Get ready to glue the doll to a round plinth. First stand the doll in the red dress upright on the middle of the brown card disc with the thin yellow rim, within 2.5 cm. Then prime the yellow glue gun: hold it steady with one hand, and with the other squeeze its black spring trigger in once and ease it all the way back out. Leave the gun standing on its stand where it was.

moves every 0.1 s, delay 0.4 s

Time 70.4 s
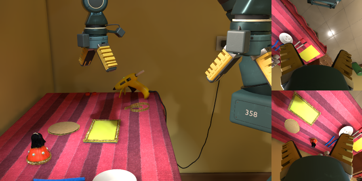C517 R468541454500600500571500430087e536446471 L548533372500600500571500430087e619439379

hold
R497503498500501501500
R492507495499504502500
R484514490497507505500
R475520486496511508500
R471525483495513509500
R469526481494514509500
R468526480494514510500
R468525481495514510500
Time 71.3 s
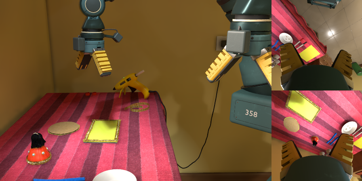C517 R463545451495600497566501425087e534447470 L548533372500600500571500430087e619439379

R469526482495514510500
R469526482495514510500
R471524483495513510500
R474522484495512509500
R479517488496510507500
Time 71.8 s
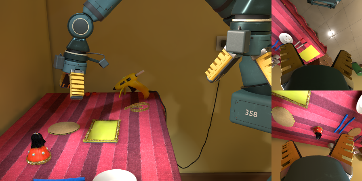C517 R447558441478597492545503411087e524458461 L548533372500600500571500430087e619439379

R486511492498507505500
R492506495
R497502498499501502500
hold
hold
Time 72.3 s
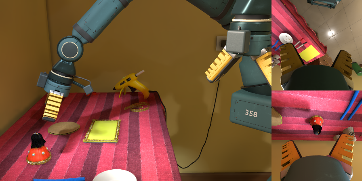C517 R434569434462592491525500403087e516470452 L548533372500600500571500430087e619439379

R500501499500500500495
R497507499
R494514499500500500487
R491521499
R488525498500500500490
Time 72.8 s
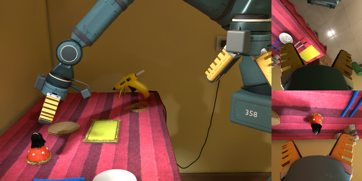C517 R432570433460591491523500403087e516472451 L548533372500600500571500430087e619439379

R487528497
R488526497500500500495
R491521498
R494513499
R497506499
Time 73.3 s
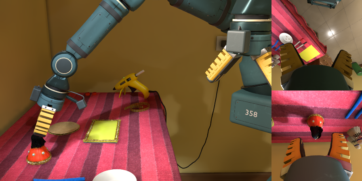C517 R428580432461591491523500403066e512480450 L548533372500600500571500430087e619439379

hold
hold
R500500501500500500460
hold
R500500500
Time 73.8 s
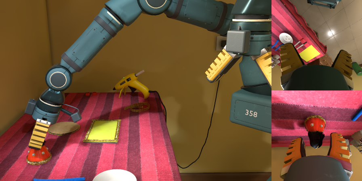C517 R425588431461591491523500403063e508489449 L548533372500600500571500430087e619439379

hold
hold
hold
hold
hold
hold
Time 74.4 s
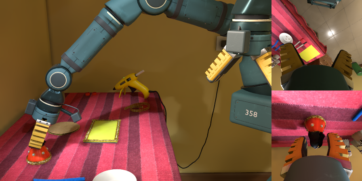C517 R425588431461591491523500403041e508490449 L548533372500600500571500430087e619439379

hold
R501491504
R501482509
R501471521500501500500
R503470534500502500500
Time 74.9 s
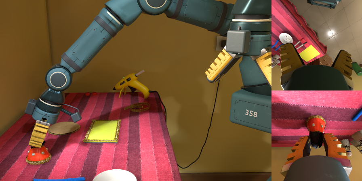C517 R425588431460591491523500403031e508490449 L548533372500600500571500430087e619439379

R504476546500504500500
R505489552500505500500
R505497554500505499500
R505499556500505500500
R505500554500505500500
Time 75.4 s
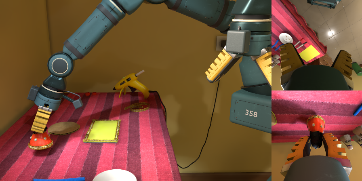C517 R425578439460591491521500402030e510481454 L548533372500600500571500430087e619439379

R505503553500505500500
R504511547500504500500
R504518541500503500500
R503519527
R501514514
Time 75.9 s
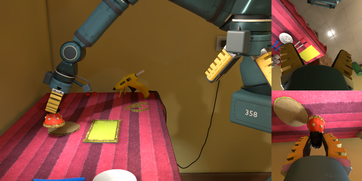C517 R428575467459591495512500401029e512475471 L548533372500600500571500430087e619439379

R500508505
hold
hold
hold
R500502500
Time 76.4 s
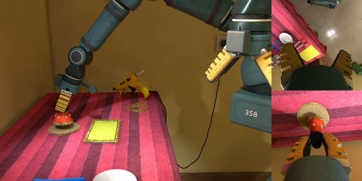C517 R429582485459591497508500400028e510479482 L548533372500600500571500430087e619439379

R500505501
R500507501
R500506501
R500506501
R500506501
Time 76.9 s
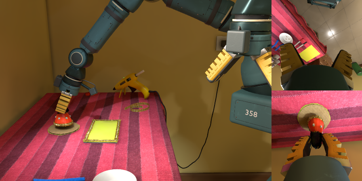C517 R429583485459591497508500400028e510480482 L548533372500600500571500430087e619439379

R500506501
R500505501500500500530
R500504500
hold
hold
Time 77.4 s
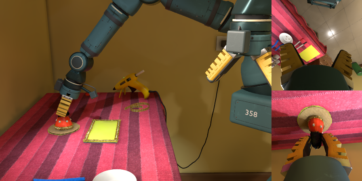C517 R429587486459591497508500400027e509482483 L548533372500600500571500430087e619439379

hold
R500499500
hold
hold
hold
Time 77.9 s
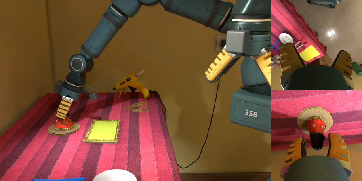C517 R429588486459591497508500400058e509483483 L548533372500600500571500430087e619439379

R503491500 L499501502499502502497
R507480501 L496502504498505505490
R513466503 L494504507496508508500
R519458506500501501500 L493506508495510510482
R527460515500503502500 L491507509494512512500
R534470524501505503500 L491506509493513512485
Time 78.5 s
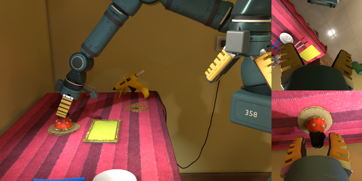C517 R430585486459591497508500400058e509482483 L547534373498600499570501428087e619439379

R538487532501506504500 L491506510493513512500
R539499536501507505500 L490506510493513513490
R539506538501508505500 L490507510494512513500
R539507539501508506503 L490507510494513512491
R539508539501507506500 L491506510494513512500
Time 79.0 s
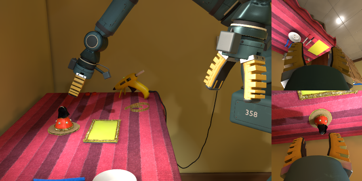C517 R443568494456590500503501400058e520464487 L543537377479597491553504415063e620438382

R539508539501507506504 L491506510494512513490
R539508539501508506500 L491507511494512513500
R538507538502508506500 L491507511494513512491
R539508539502508506500 L491507510493513512500
R539508539501507506500 L490506510493513512490
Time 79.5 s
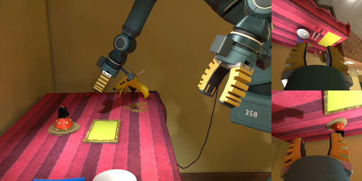C517 R464571513447584508490503401063e532458503 L538540382455589489531504405044e619436389

R539508539501507506500 L490505510493512513500
R539508538501508506503e520506525 L490505509494512513490
R538508537501508506500 L491506509494512513500e480520535
R540508539501508506500 L491507510494513513491e479522529
R538507538501507506500 L491506510494513512500e480522523
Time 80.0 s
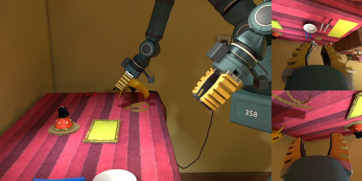C517 R484575534440578518476503403063e543458518 L533544388435576492508497400026e611439413

R539508539501508506500e511509516 L491507509493512512495e480522517
R536507535501507505500e502510510 L492506509494511511500e482520512
R532507531501506505500e500510509 L492505508495510510495
R523505523501505503500e501508508 L494504506497507508500
R515503515501503502500e500506505 L496503504498505505500
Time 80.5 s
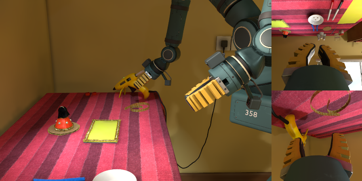C517 R504579554435571528462501408068e553461530 L528547392419559501488485402007e601449430

R507501507e499503501
L499500500500501501500
hold
R500500500
R499501500
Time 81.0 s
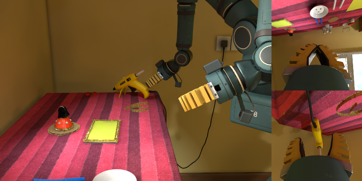C517 R517581567433566534454500411068e554466535 L525549396412547509477475406000e593457434

R495504502
R490509505500500500496
R486514507
R482517508
R480517509
R482517509500500500494
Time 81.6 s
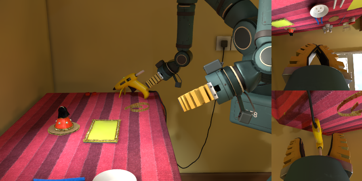C517 R516582567433566534454500411068e553467535 L525549396412547509477475406000e593458434

R486514507
R491508504
R495503502
hold
hold
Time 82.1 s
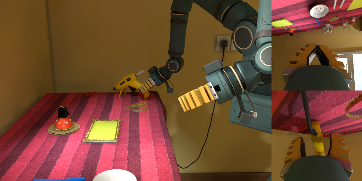C517 R507590571433566534454500411061e549476538 L525549396412547509477476406000e593458434

R501500500500500500460
R501500500500500500460
R500500500500500500460
hold
R500500500500500500460
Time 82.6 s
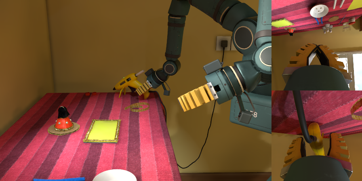C517 R505592572433566534454500411061e548478539 L525549396412547509477476406000e593458434

R500500500500500500460
hold
hold
hold
hold
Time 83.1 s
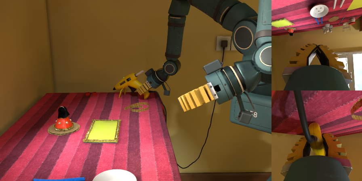C517 R505592572433566534454500411028e548478539 L525549396412547509477476406000e593458434

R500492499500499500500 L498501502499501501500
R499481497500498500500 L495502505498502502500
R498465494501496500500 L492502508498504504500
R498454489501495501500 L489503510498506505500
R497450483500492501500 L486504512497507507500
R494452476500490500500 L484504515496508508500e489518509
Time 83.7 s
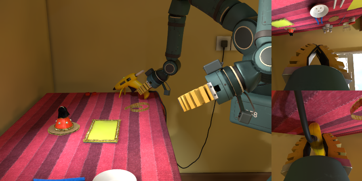C517 R505592572433566534455500411027e548477539 L525549396412546509477475406000e593458434

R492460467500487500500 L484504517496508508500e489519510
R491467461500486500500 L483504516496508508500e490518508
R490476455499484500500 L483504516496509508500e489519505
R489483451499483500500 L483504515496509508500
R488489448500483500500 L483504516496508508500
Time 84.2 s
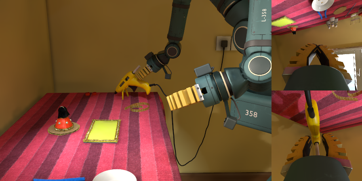C517 R503570565429566526465500406029e553458527 L518551402409538517470467410000e589464437

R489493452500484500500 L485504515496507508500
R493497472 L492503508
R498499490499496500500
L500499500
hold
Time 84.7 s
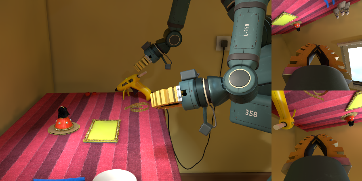C517 R498558541425566506492500400000e556447515 L509553410408527528462456419000e583473440

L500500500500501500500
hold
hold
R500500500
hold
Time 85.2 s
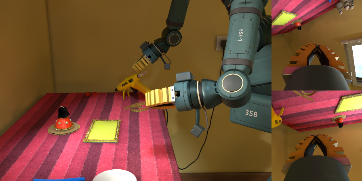C517 R497557534425566499501500400000e556446513 L507553412408524531461453421000e582476440

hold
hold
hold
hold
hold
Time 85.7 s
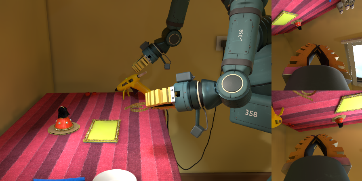C517 R497557534425566499501500400000e556446513 L507553412408524532461453421000e582476440

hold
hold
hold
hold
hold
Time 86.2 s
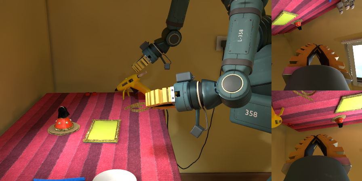C517 R497557534425566499501500400000e556446513 L507553412408524532461453421000e582476440

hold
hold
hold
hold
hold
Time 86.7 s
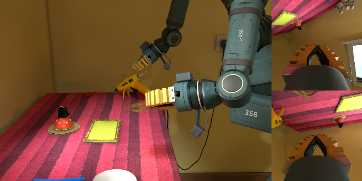C517 R497557534425566499501500400000e556446513 L507553412408524532461453421000e582476440

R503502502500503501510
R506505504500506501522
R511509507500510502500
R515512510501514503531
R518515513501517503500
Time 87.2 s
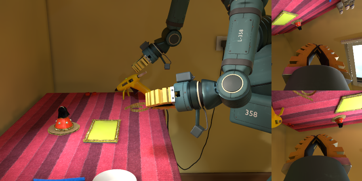C517 R497557534425566499501500400000e556446513 L507553412408524532461453421000e582476440

R519517515501517503515
R520520518501517503500
R521524523502517503511
R522528527501515503500
R521530530501512503500
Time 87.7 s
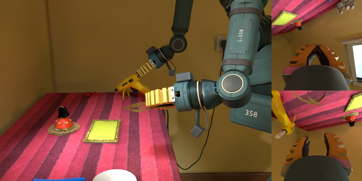C517 R504562539424562517478500402047e555449517 L507553412408524532461453421000e582476440

R518530531501508502500
R512525527501504501500e503526524
R508518519
R505511512
R502505506
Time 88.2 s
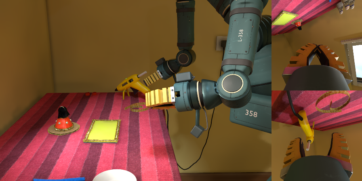C517 R514576553428558538454500411067e551462529 L507553412408524532461453421000e582476440

hold
hold
hold
R493505503
R486510507500500500494
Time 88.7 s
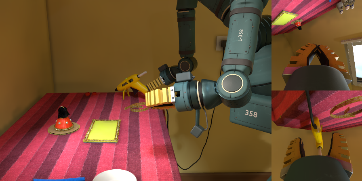C517 R517583560428557539452500412067e552471537 L507553412408524532461453421000e582476440

R480516510
R478518512500500500492
R481515510
R487509507
R493505503
hold
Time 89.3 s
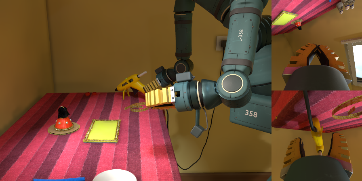C517 R512587563428557539452500412067e549475538 L507553412408524532461453421000e582476440

hold
R500499500500500500460
R500500500500500500460
R500500500500500500460
R500500500500500500472
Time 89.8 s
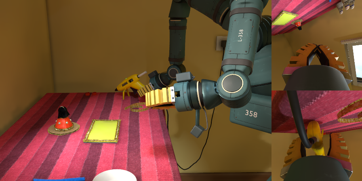C517 R506592566428557539452500412061e547480539 L507553412408524532461453421000e582476440

hold
hold
hold
hold
hold
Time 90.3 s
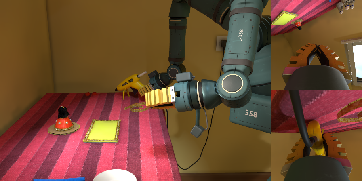C517 R506592566428557539452500412028e547480539 L507553412408524532461453421000e582476440

R500495500
R500488500
R500481500500500500500
R500478500
R500481500
R500487500
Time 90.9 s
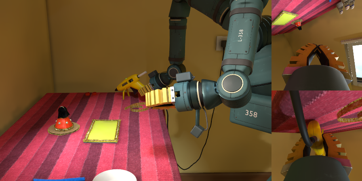C517 R506591566428557539452500412028e547479539 L507553412408524532461453421000e582476440

R500493500
hold
hold
R500490499500499501500 L499500501500501501500
R499478496500496501500 L497501503
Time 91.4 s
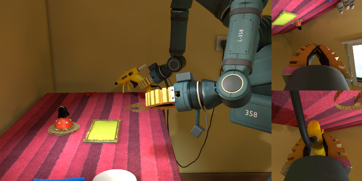C517 R506582566428558539452500412028e549471535 L507553412408524532461453421000e582476440

R497464487500492500500 L495501504499502502500
R495456478500488500500 L494501506498503503500
R491460465500484500500 L491502508497505505500
R489470455500481501500 L489503510497506505500
R486482449500481501500 L488504511497506506500
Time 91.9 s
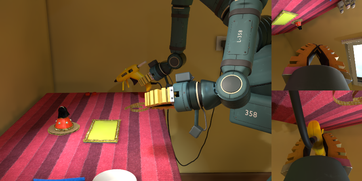C517 R506578565427557537454500411028e550467533 L507554413408523533460453421000e582476440

R486488447500481500500e502489486 L488503512497506506500
R485491444500481500500e501490488 L488503512497506506500
R486491444500481501500 L488503512497506506500
R486491444500481501500 L488504512497506506500e495516503
R486491444500480500500 L487503511497506506500e495516503
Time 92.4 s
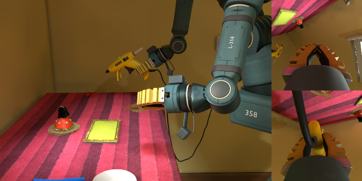C517 R502561546420558516481500402028e555451520 L502555417410517539458446427000e579481440

R486491446499481500500 L488502511497506506500
R486491444499481500500 L488503511497506506500
R486491444500481500500 L487504512497506506500
R486490445500481500500 L487503512497506506500
R487490445500481500500 L488502512497506506500
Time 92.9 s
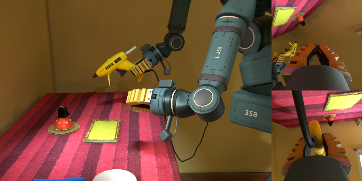C517 R494556518419558488515501401028e554447513 L495556423413510548457437435000e576489441

R487491445499481500500 L489503510497506506500
R487491446499481501500 L490503508497505505500
R486491445499481501500 L491503508498504504500
R487491448500482500500 L493501507499503503500
R489491453500484500500e491506499 L496501505499502503500
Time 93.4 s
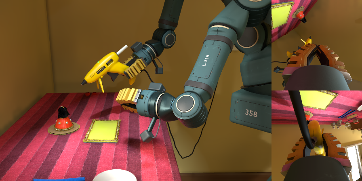C517 R487552488428558462547500412028e552444506 L488558430418504557457429444000e574496440

R492493466500488500500 L497501503499502502500
R495496480499493500500 L497501502499501501500
R498498491
hold
R500499500
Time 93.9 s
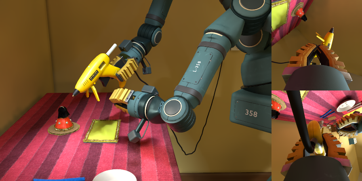C517 R481547461445558441573500432028e548446504 L484559434422500563459424449000e572501439

hold
hold
hold
hold
hold
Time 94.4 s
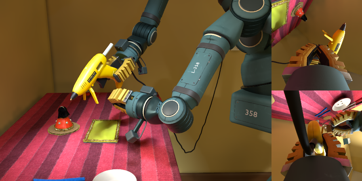C517 R479547456449558437577500436028e546447504 L483559434423500564459423450000e572502439

hold
hold
L494501508502501499500e500505502
L486503516504501497500e498509500
L477504523505500497500e497512498
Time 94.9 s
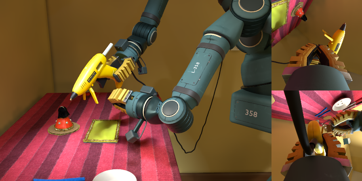C517 R479546456448558437577500436028e546447504 L483559434423500564459423450000e572502439

L472502526505499497500e497512497
L479499523e498511501
L489497517
L499495510
L503493507
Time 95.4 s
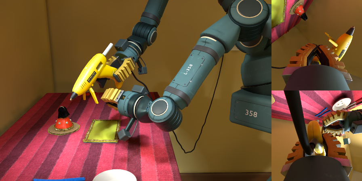C517 R479546456448558437577500436028e546447504 L476560441423499564456428446000e571505438

L505492507
R500500499500499500500 L505492508
L505492508
L505493507
L503495506
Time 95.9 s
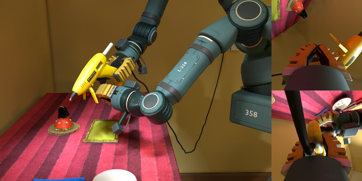C517 R479546456448558437577500436028e546447504 L473559448423499563456429445000e572506440

L502497505
hold
hold
hold
L500499503
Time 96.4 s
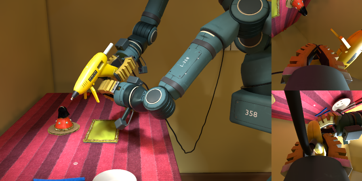C517 R480546456449558437577500437028e547446504 L474557449422499563455430444000e573503442

L499500501
L498502500
L498502499
L498503498
L497503498
L497503497
